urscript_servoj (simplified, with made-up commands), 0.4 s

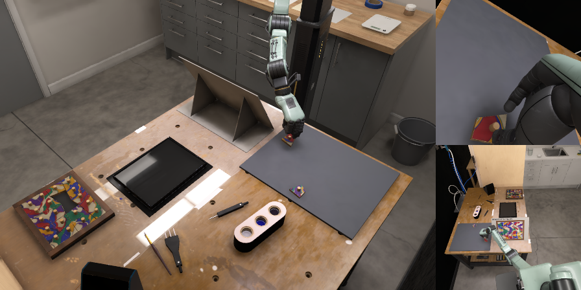R joints -113 46 49 21 -64 -37, -289 662 63, 0 0 -100, -83 56 0, 17, tips 19 31 149, 20 81 150, 8 52 89, -13 49 79. Torso joints 705. Base. Camera -585 1745 1027, 37 -62 -69, -86 -51 0
servoj([-1.9696, 0.7987, 0.8507, 0.3717, -1.1160, -0.6535])
rq_move(218)
set_thumb([0.019, 0.031, 0.149])
set_index([0.020, 0.081, 0.150])
set_middle([0.008, 0.052, 0.089])
set_ring([-0.013, 0.049, 0.079])
set_torso([0.705])
set_base([0.000, 0.000, 0.0000])

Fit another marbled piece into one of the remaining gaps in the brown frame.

servoj([-1.9686, 0.8055, 0.7744, 0.3857, -1.0525, -0.6834])
rq_move(240)
set_thumb([0.019, 0.038, 0.149])
set_index([0.021, 0.073, 0.150])
